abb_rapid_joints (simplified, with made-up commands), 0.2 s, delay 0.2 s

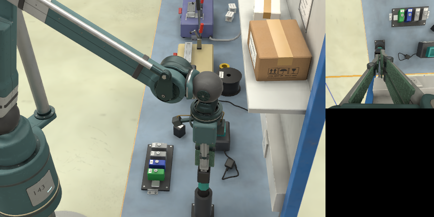R joints -16 18 118 0 90 -10, 768 210 276, 0 0 -100, -44 90 0, 4. Torso joints 108. Camera 1208 -569 1296, -45 60 -66, 82 58 -4
MoveAbsJ [-16.0,18.0,117.7,-0.2,89.9,-10.2], v10, fine, tool0;
g_MoveTo 3.6;
Set_torso [108.3];

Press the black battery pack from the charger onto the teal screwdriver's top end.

MoveAbsJ [-16.0,19.1,119.6,-0.2,90.0,-10.2], v40, fine, tool0;
